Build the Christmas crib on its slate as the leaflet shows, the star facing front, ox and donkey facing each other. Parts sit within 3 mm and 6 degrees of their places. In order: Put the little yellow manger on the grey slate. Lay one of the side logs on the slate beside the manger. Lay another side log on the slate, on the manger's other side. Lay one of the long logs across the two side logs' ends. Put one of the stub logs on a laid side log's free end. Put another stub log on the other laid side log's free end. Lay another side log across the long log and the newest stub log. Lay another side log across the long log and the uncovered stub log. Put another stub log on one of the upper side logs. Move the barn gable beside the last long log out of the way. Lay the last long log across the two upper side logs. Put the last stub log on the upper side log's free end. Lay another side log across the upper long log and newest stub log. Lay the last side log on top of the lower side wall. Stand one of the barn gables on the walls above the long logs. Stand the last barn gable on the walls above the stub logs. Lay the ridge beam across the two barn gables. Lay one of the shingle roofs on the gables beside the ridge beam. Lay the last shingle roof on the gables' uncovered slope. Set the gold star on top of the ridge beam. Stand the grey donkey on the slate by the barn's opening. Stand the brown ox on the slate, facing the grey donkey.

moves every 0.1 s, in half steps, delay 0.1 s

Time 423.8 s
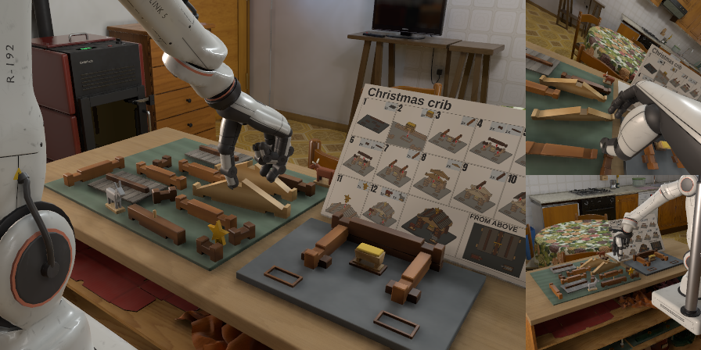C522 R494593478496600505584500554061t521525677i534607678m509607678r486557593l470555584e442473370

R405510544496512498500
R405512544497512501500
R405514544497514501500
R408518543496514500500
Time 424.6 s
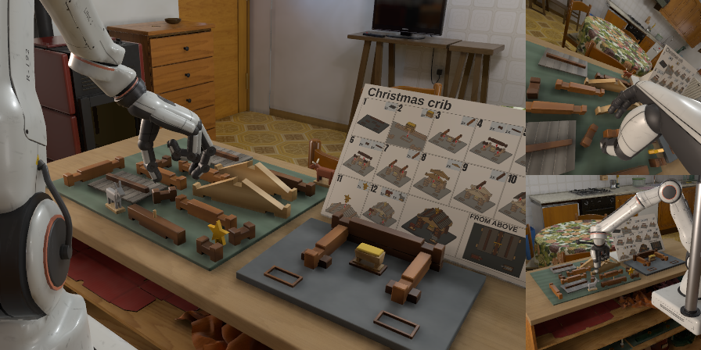C522 R454601498501600501594499535061t521525677i534607678m509607678r486557593l470555584e433480392

R470528513499504502500
R489518504
R498506499
hold
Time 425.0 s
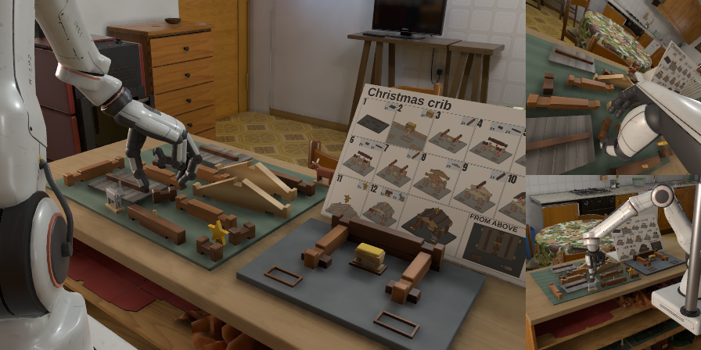C522 R448606501501600500595499532061t521525677i534607678m509607678r486557593l470555584e429485400

hold
hold
hold
R502498496
R503498497
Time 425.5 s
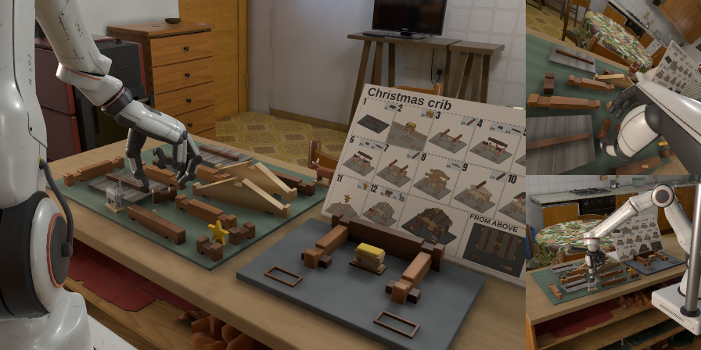C522 R448606501500600500595500532061t521525677i534607678m509607678r486557593l470555584e430485399

hold
hold
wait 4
R501506498
R501514498
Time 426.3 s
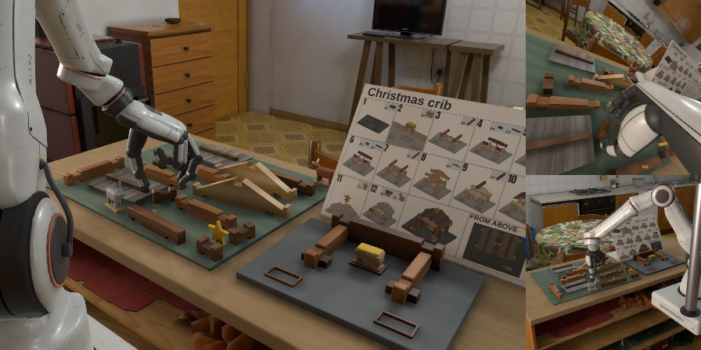C522 R449606501500600500595500532061t521525677i534607678m509607678r486557593l470555584e430485399

R501516498
R501514498
R501516498
R501516498t500505500i500496500m500497500
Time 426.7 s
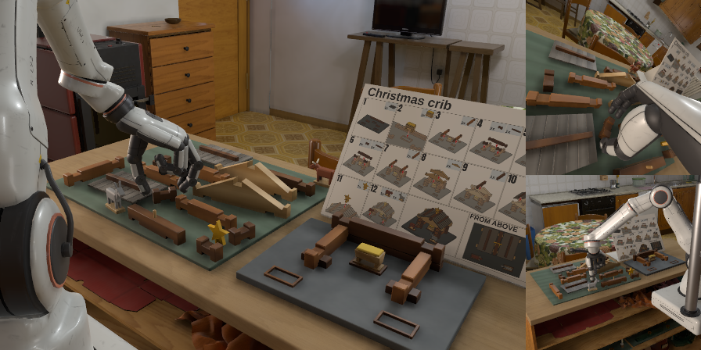C522 R449610501500600500595500532061t521525677i534607678m509607678r486557593l470555584e430486401

R499512497t500507500i500494500m500495500
R499506497i500494500m500495500
R501500498500498500500t500504500i500494500m500495500
Rt500499500i500499500m500495500
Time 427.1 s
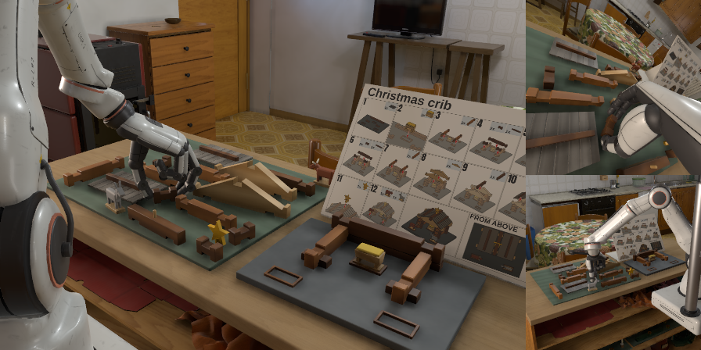C522 R449612501500600500595500532050t521531677i534602678m509602678r486557593l470555584e429487403

Rt501502499i499498499m500499499
Rt501507499i499497499m500499499r500501498l501501498
Rt501512498i499496499m500498499r500500496l501501496
R502486496m500497499r500500496
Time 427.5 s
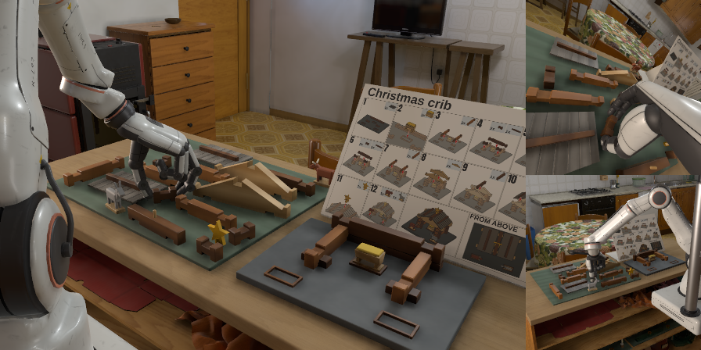C522 R449612501500600500594500533048t521531676i533601678m509601678r486557592l470556583e429487402

R504472495500502500500i500495499m500496499r499500496l501501496
R516452483500506500500i500494499r499500496l501501497
R532442470500512500500r500501496l500501497
R554442456502518501500t500509499r500501496l500500497
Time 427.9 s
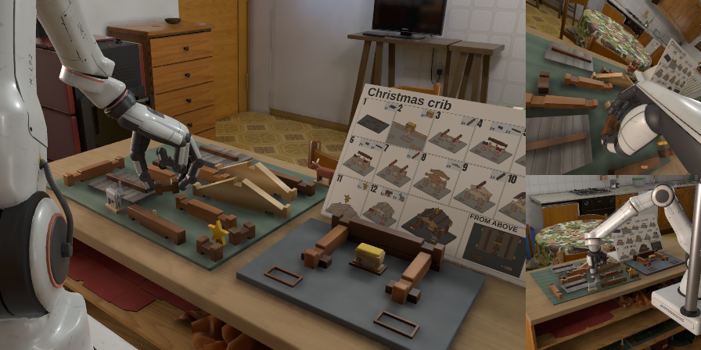C522 R451605499500600500595500530047t522532676i534601678m509601678r486557586l470557578e430484399

R567452444499524502500r500501496l500501497
R575464436497528501500
R578472435498528499500r500501497l500501497
R581478433498528499500
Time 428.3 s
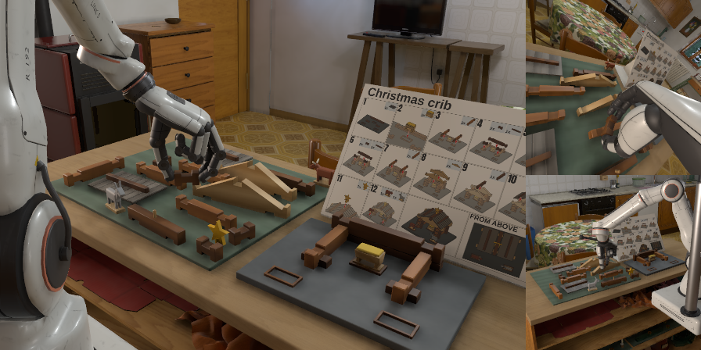C522 R465596487499600500599501512047t521532677i534601678m509601678r486558582l469558575e435479389

R581482433500530500500r499502498l500501498
R582486431498530499500
R582490431499530497500
R584492431499530497500r500502499
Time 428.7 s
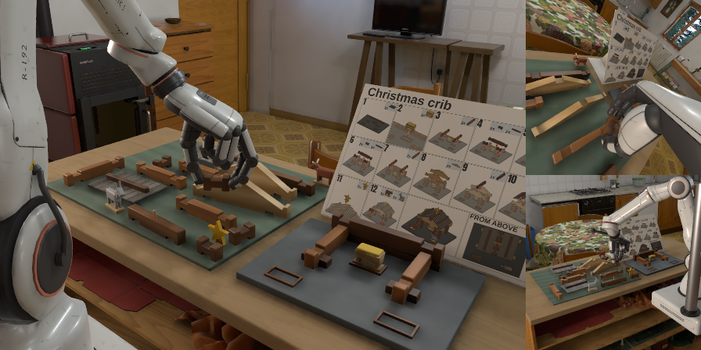C522 R482592472499600501600501491047t521532677i534600678m509601678r486560580l469560572e439476381

R583496433498530499500
R581500433498528499500
R582504431499528497500
R581504433499530497500
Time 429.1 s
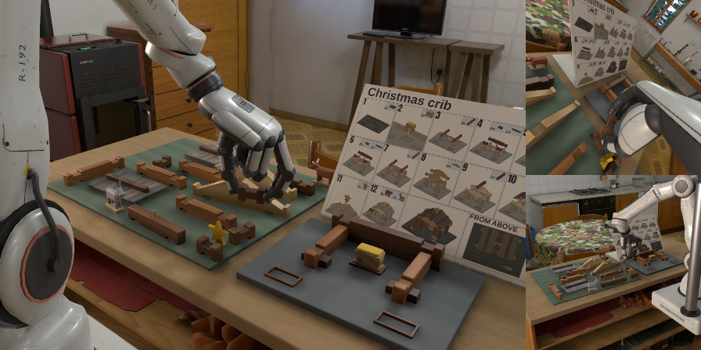C522 R500592458498600501595502470047t521532677i534600678m509601678r486561579l469560572e442475377

R583508433499530497500
R581514433499530497500
R579520432499528497500
R567528444499524497500
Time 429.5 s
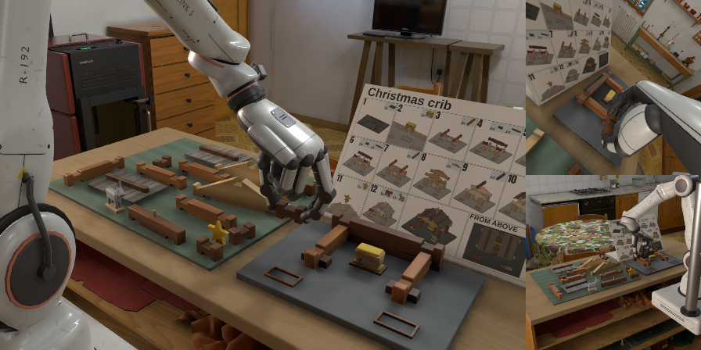C522 R517594444499600502586502450047t521532677i534600678m509601678r486561579l469560572e446475376

R551534457496520498500
R528530475
R511520489499504497500
R501508498
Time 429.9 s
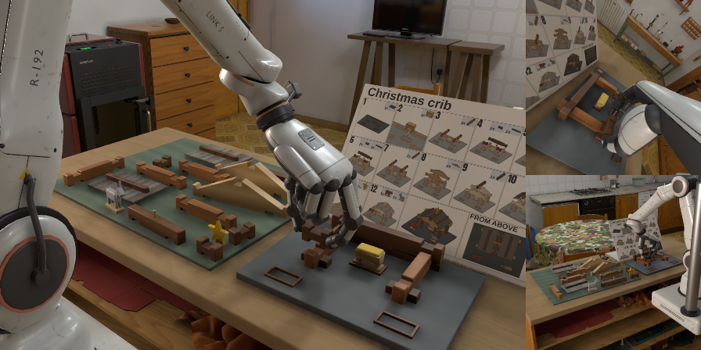C522 R526601436499600501580502440047t521532677i534600678m509601678r486561579l469560572e451477379

hold
hold
R501500498
hold
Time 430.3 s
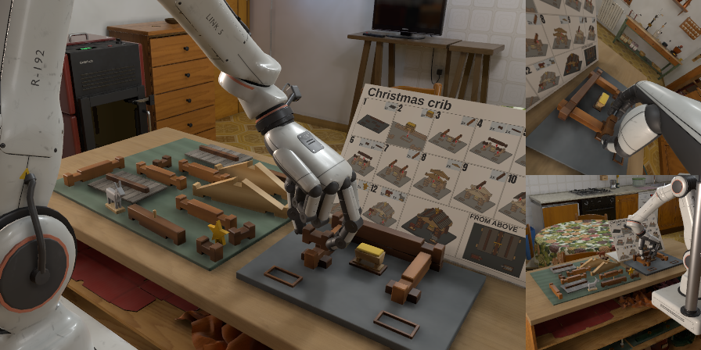C522 R526601436500600501580501440047t521532677i534600678m509601678r486561579l469560572e452477379

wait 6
R498500499
hold
hold
R499498497
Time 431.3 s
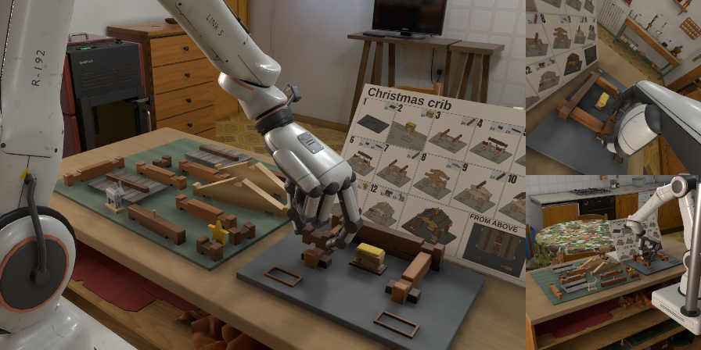C522 R526602436500600501580501440047t521532677i534600678m509601678r486561579l469560572e452477380

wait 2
R500506500
R500512500
R501514498
R499512497
